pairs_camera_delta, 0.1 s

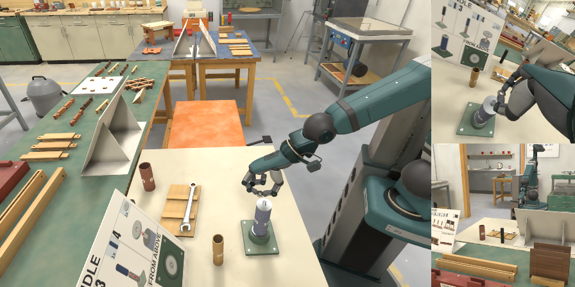R 120 142 668, -7 93 37, -96 -16 22, 5, tips 18 32 107, 18 60 108, 7 45 62. Base. Camera 695, -1 -81 -59

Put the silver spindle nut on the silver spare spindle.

position x=+13 y=+9 z=-4 rotation rx=-0.3 ry=-0.5 rz=-0.9 grip=-5 thumb thumb_x=+0 thumb_y=+4 thumb_z=-3 index index_x=+1 index_y=-6 index_z=-3 middle middle_x=+0 middle_y=+0 middle_z=+0 | base forward=+0 left=+0 turn_left=+0.0
